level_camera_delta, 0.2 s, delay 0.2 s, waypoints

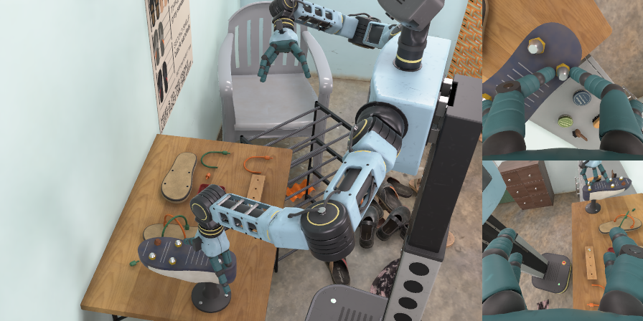R 126 923 1419, -1 51 -86, -97 19 13, 112, tips 19 -66 131, 19 66 131, -19 66 131, -19 -66 131. L -67 1159 911, 0 100 0, 58 0 -82, 16, tips 19 16 132, 19 -17 131, -19 -95 113, -19 92 115. Base. Camera 1341, 0 66 75, 100 0 0

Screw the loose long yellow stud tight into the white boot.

R500500500500500500500 L499500500500501500484t500488499i500508499m500499499r500500500 B500500500
